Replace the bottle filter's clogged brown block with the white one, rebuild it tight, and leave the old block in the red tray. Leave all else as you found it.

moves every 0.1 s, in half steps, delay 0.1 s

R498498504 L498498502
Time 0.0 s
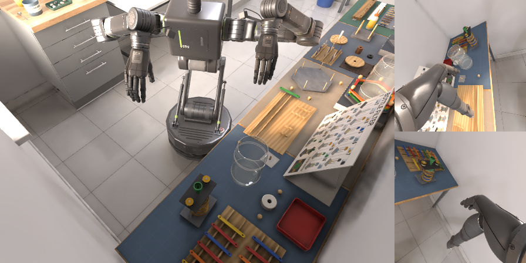C553 R450648413500600500481500402096t515488623i521606624m504606625r487607622l472604602e401633486 L554651438500600500519500598096t515512623i521394624m504394625r487393622l472396602e617645494

R498494504 L498494504
R499482506e503484504 L499482506e498496496
R499468506498500500500e507466511 L499468506498500500500e497486494
R499454506e508452515 L499458506e497474496
R499450506e510446515 L499452506e494464497
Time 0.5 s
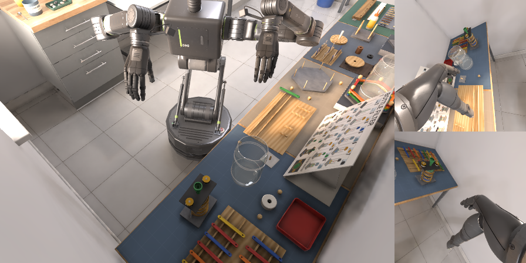C553 R450644414500600500481500402096t515488623i521606624m504606625r487607622l472604602e402627488 L554647439500600499519501598096t515512623i521394624m504394625r487393622l472396602e616642493

R500442504e514440516 L498442504e492458497
R498444502e514444514 L498442502e491460493
R496448500e513448512 L498446502e492460497
R498450502e511448511 L498450502e496458501
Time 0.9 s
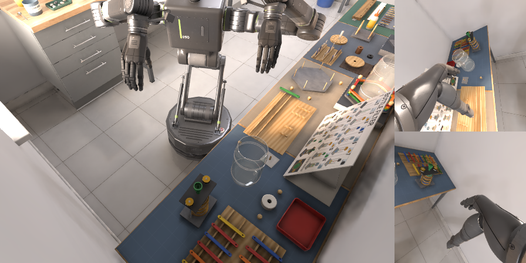C553 R450633414500600500481500402096t515488623i521606624m504606625r487607622l472604602e404615491 L554636439499600499519501598096t515512623i521394624m504394625r487393622l472396602e615634492

R500452502e511448511 L498452502e496456503
R498452504e509448511 L498450502e496458501
R498450502e511448509 L498448502e494458499
R498452502e509450509 L498448502e494458499
